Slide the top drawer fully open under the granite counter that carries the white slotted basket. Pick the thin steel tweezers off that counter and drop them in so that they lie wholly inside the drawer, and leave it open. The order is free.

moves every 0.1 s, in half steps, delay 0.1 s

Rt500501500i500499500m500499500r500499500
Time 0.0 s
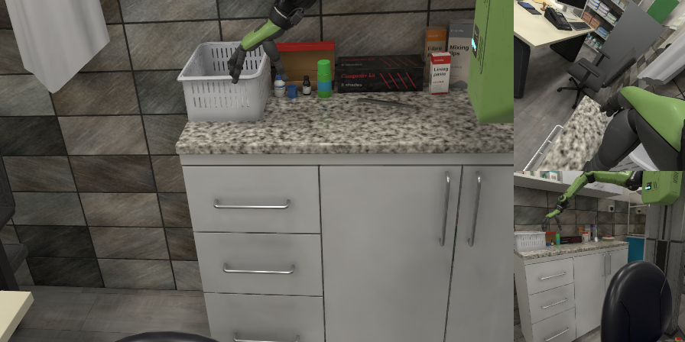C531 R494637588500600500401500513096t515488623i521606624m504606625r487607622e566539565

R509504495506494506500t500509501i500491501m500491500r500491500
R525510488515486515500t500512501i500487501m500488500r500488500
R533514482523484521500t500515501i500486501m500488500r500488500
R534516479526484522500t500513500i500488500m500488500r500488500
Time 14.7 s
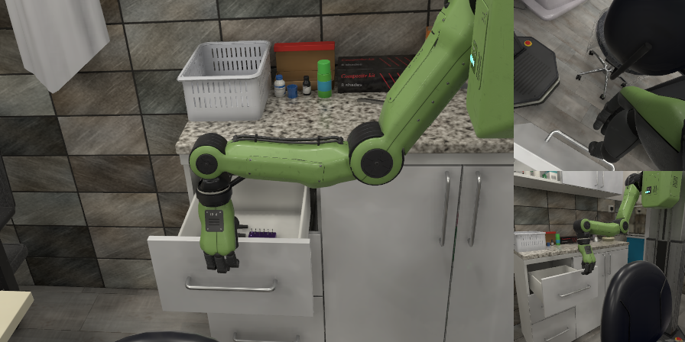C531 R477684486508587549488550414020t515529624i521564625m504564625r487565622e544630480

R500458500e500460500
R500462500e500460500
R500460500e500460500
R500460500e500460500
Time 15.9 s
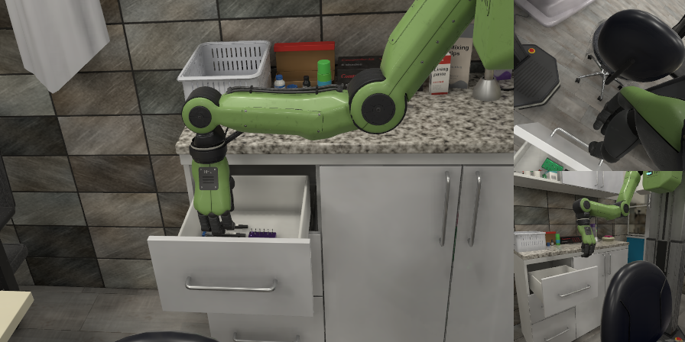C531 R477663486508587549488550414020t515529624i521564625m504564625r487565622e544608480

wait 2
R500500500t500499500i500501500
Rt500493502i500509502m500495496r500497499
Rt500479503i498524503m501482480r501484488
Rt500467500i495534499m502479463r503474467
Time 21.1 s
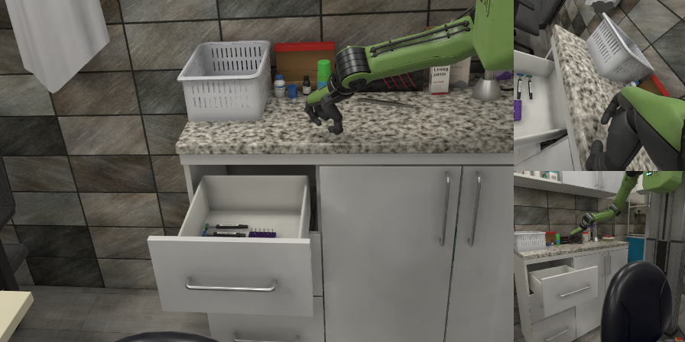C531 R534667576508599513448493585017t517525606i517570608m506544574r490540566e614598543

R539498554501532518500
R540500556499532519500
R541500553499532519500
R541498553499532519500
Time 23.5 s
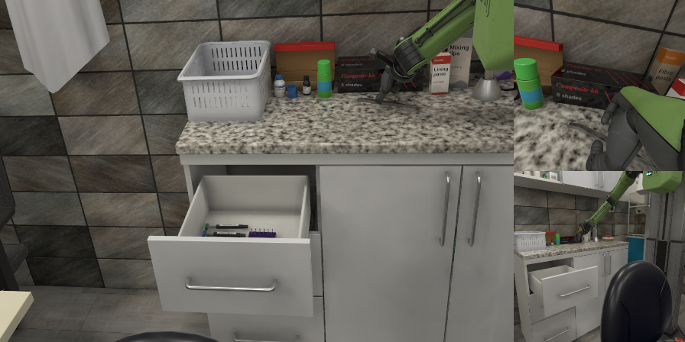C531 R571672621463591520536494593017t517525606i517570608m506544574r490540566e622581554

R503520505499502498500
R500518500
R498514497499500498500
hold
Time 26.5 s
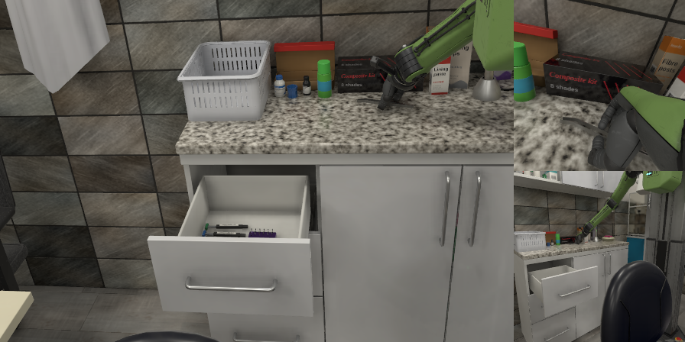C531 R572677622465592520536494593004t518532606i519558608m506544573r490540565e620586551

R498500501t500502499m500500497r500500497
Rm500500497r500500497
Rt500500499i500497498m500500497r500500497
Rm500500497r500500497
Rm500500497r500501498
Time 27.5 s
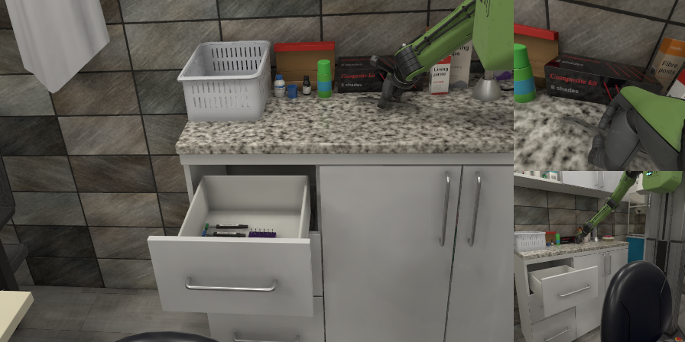C531 R572674622466592520534492594004t518532606i518558607m506544566r490541559e621583553

R463460475505484493500
R443464459503478489500
R426470445503474489500
R422476434500470488500
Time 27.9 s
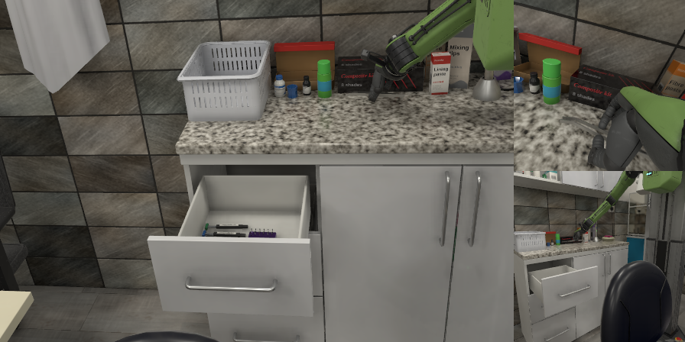C531 R560667614469594518519488597004t518532606i518558607m506544566r490541559e621578556

R424482425500468488500
R427486422500468488500
R430488420499468489500
R431492417499466489500
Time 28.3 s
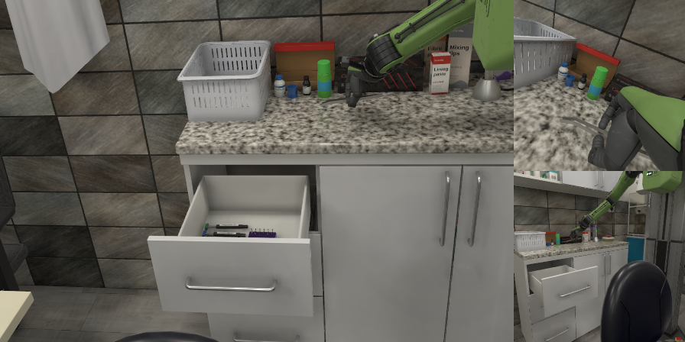C531 R544663597475596511494487599004t518532606i518558607m506544566r490541559e619581555

R432498414499466489500
R434502415500466488500
R439508415499464487500
R443516418501464486500
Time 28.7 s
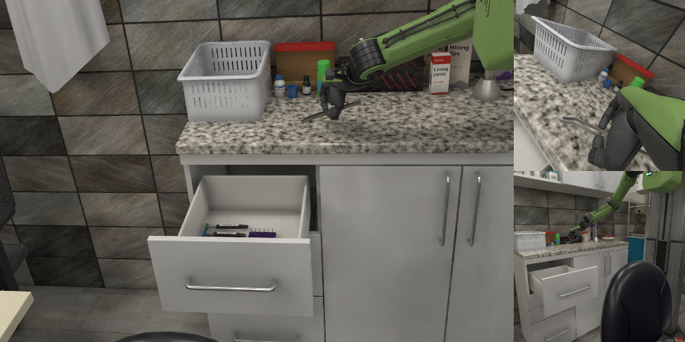C531 R528664577483598505465490593004t518532606i518558607m506544566r490541559e616593547

R445524421500466484500
R446530424500466484500
R448536428501466481500
R451540436501466481500
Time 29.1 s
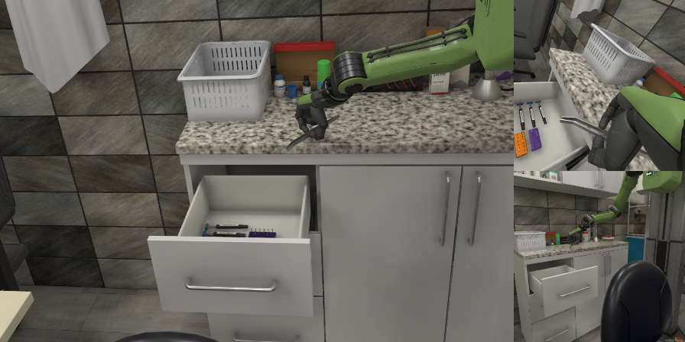C531 R518670563494600502444495583004t518532606i518558607m506544566r490541559e608607534

R454544441501468481500
R456548446500468479500t500502499
R458550453502468478500i501496499m500501499r500501499
R461552462503468480500t500503499m500501498r500501498
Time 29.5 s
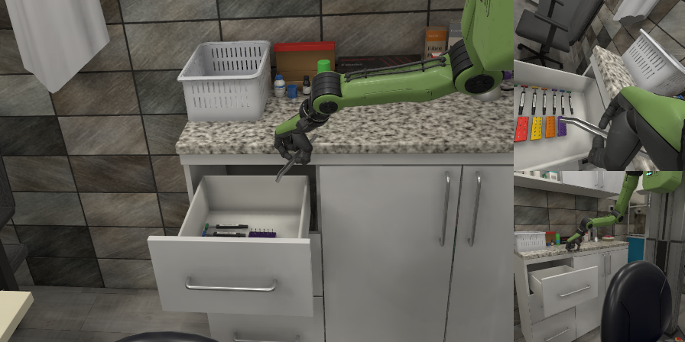C531 R509680552509600503426505567004t518532606i518558608m506544566r490542559e595616522

R464554468503468480500t500503498i501495498m500501498r500501498
R468556475503468480500t500504498i501494497m500500498r500501498
R471556484504468479500
R475554491504468479500m500500499r500500499
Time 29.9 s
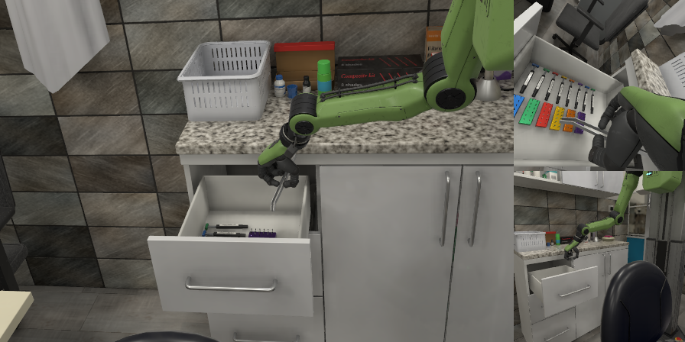C531 R502692547523597509413516547004t518533606i519559608m506545564r490543557e580618515

R478552494504468482500
R485538494502478487500
hold
R500500500500498500500
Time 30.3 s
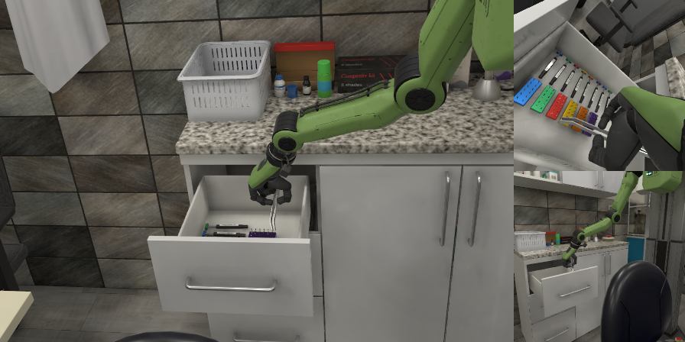C531 R498700546531594515409525533004t518533606i519559608m506545563r490543556e569616513

Rt500501498i500496498
Rt500500499i500497499m500500501r500500501
R500506500m500500502r500499502
R500518500m500499503e500518500
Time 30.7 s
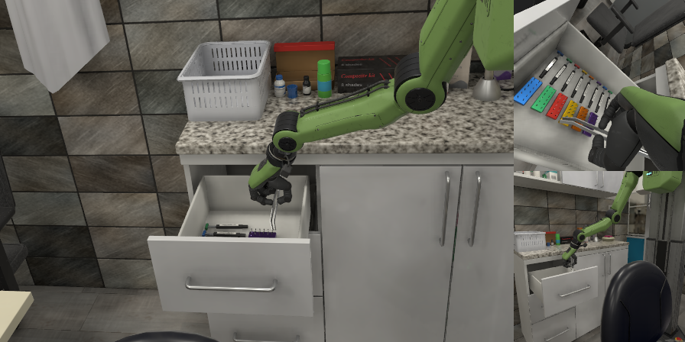C531 R499700547530594515409524533004t518532606i518558608m506545564r490543557e569616513

R499534498r500499502e500536500
R500546500e497544499
R500552500e493540499
R499546498e497540499
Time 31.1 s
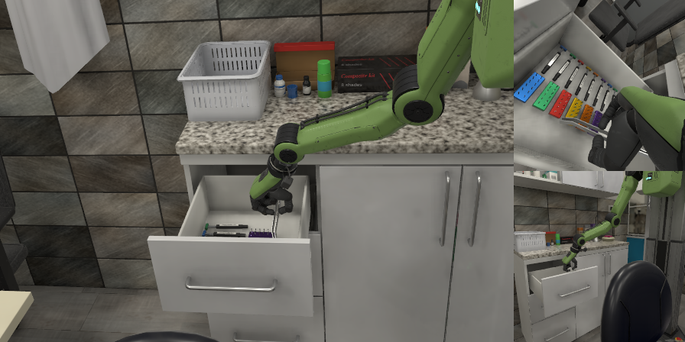C531 R499711547530594514409524533004t518532606i518558608m506544566r490542559e569624513

R499540498e500542500
R500540500e500542500
R500540500e500542500
R500540500e500542500
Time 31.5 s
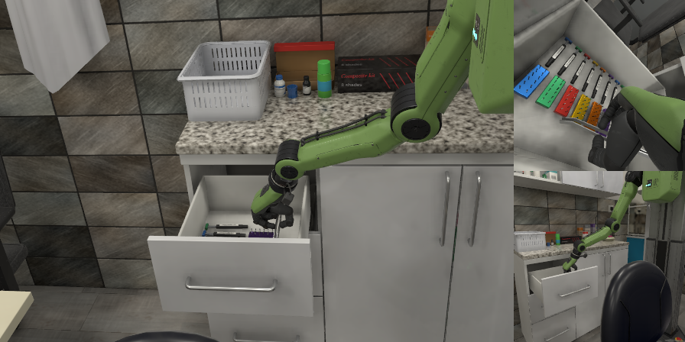C531 R499719546530594515409524533004t518532606i518558608m506544566r490542559e568633513

R500538500e503542501
R500528500e508544502
R500512500
hold
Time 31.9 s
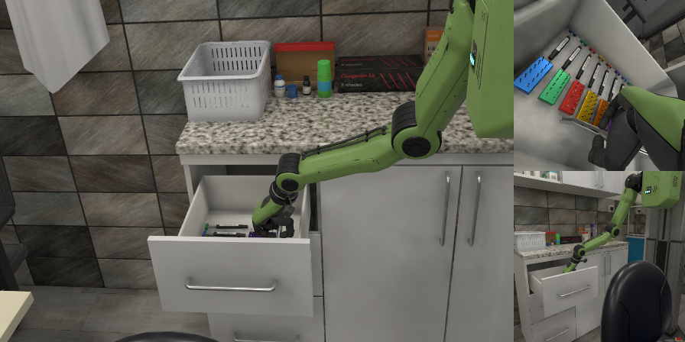C531 R499725546530594515409524533004t518532606i518558608m506544566r490542559e570641513

hold
hold
hold
Ri500499499
Rt500500499i500499500
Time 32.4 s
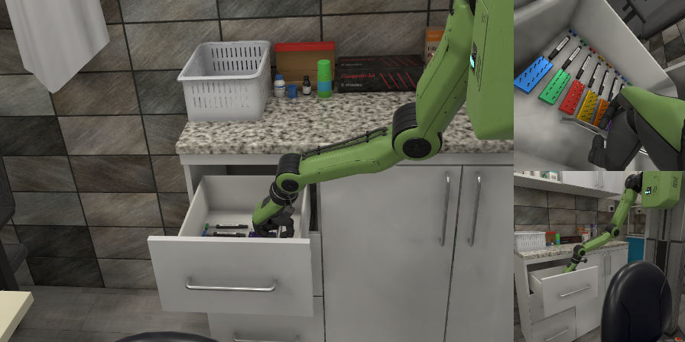C531 R499725547530594515409524533004t518532606i518559608m506544566r490542559e570641513

Rt500498500i500501500
Rt500497500i500503500
Rt500496501i500504500
Ri499506499m500500502r500499502
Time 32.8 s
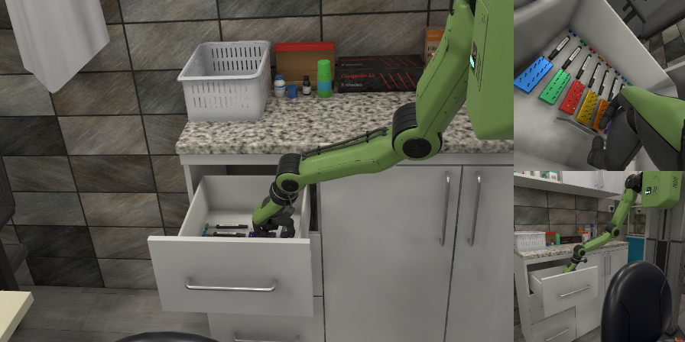C531 R499725547530594515409524533009t518529606i518561608m506544566r490542559e570641513

Rt499499500m500500505r500499504
Rm500500506r500499505
R497490499m500500505r500500504
R489468501501500502500r500500503
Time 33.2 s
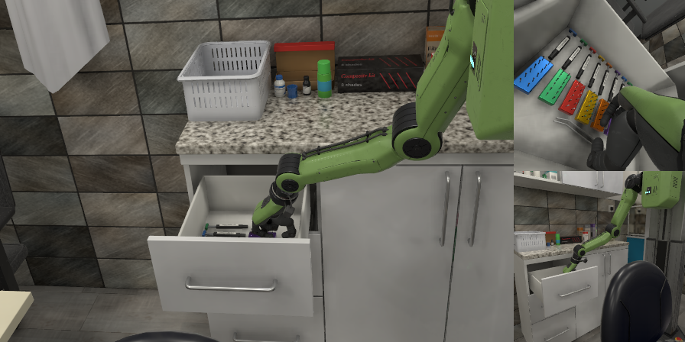C531 R498724546530594515409524533012t517528606i517566608m506543572r490540564e570641513

R484446504504500503500m500500502
R483430503504500503500
R485420497505500504500
R488418495505498504500
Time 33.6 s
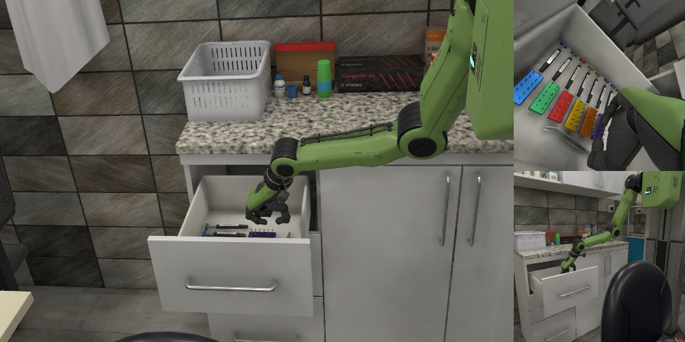C531 R495710547528594518408521534012t517528606i517566608m506543574r490540566e574641515

R494436494504498503500
R498468497
R500492500
hold
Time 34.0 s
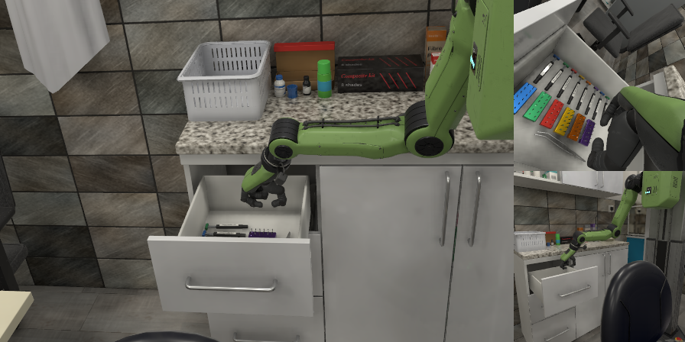C531 R494701546526594520408519533012t517528606i517566608m506543574r490540566e576641515

hold
R489468485499500503500t499492502i499508500
R480436472498498505500t498487504i498516505
R479422466498498505500t498483511i498521516
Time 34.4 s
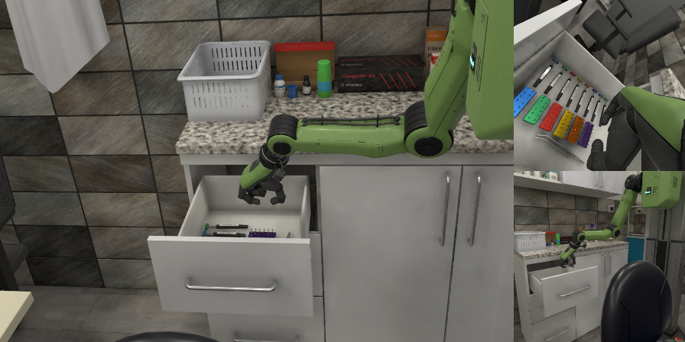C531 R491692543524595519407517533028t516518610i516578612m506543574r490540566e575642515

R483424466498498505500t499479516i499525516
R487428468498498505500t502480513i500515510
R492434473499498503500t500486506i500508502
R495440475499498503500
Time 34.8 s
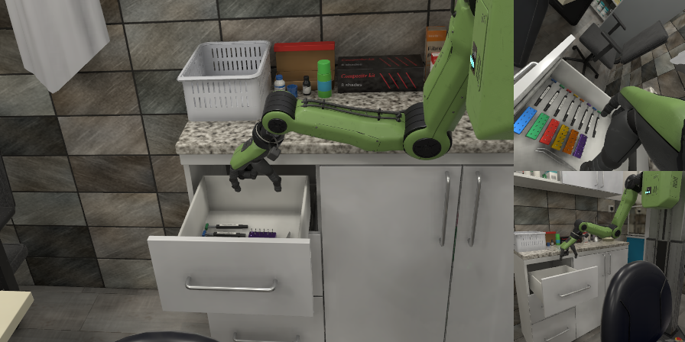C531 R489677536520596519406513531061t516495625i515599625m506543574r490540566e574642514

R499452478499498503500
R500472488
hold
R500500500500500500500
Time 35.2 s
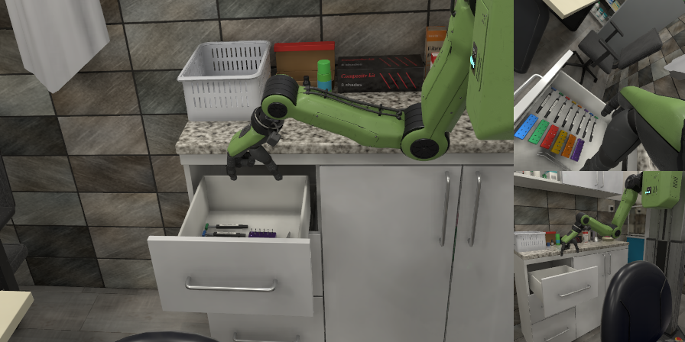C531 R489672534519596519406512530061t515495625i515599625m506543574r490540566e573642513

hold
hold
hold
hold
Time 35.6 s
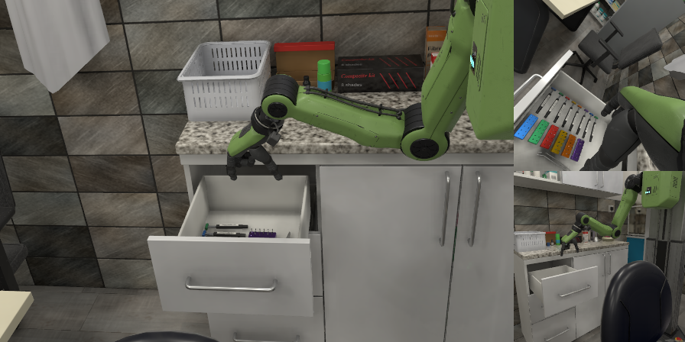C531 R489672534519596519406512530061t515495625i515599625m506543574r490540566e573642513

hold
hold
hold
hold
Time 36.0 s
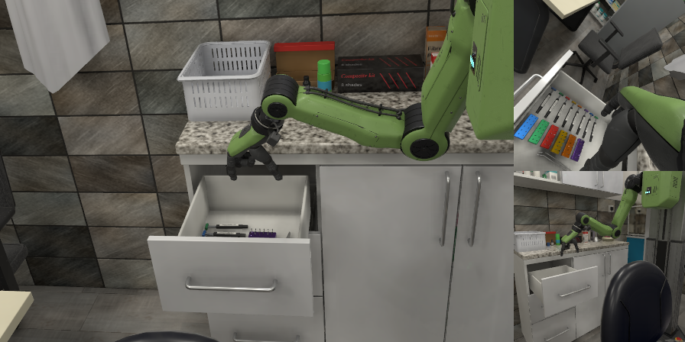C531 R489672534519596519406512530061t515495625i515599625m506543574r490540566e573642513

done
